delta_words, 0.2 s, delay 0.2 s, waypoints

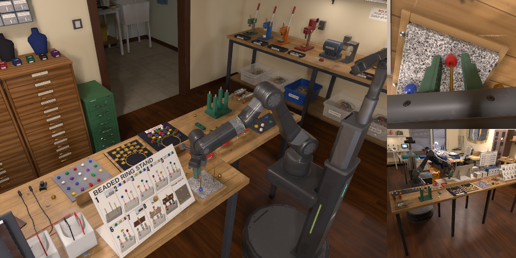R 29 1012 1080, 0 100 0, 42 0 91, 26. Base. Camera 1065, 1 56 83, 100 -1 0

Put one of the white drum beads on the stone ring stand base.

R up 60 near 1 tipaway 0 B500500500
